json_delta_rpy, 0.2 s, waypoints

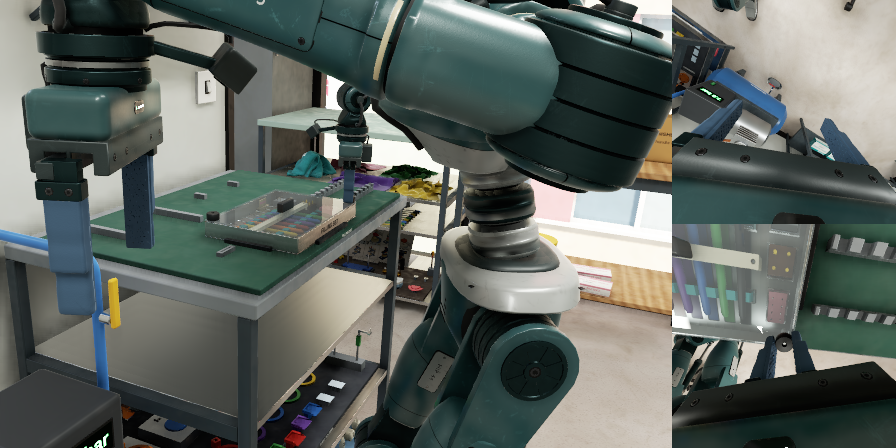R 187 -433 903, 0 0 -100, -4 -100 0, 22. L 360 478 1089, 0 0 -100, 0 100 0, 110. Base. Camera 203 885 1251, 1 -95 -30, -100 -2 4

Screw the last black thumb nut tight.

{"right": {"position": {"x": -1.0, "y": 0.2, "z": 1.0}, "rotation": {"roll": 0.0, "pitch": 0.0, "yaw": -28.5}, "grip": 0.00}, "left": {"position": {"x": -0.2, "y": 0.5, "z": -0.1}}, "base": {"forward": -0.1, "left": 0.1, "turn_left": 0.0}}
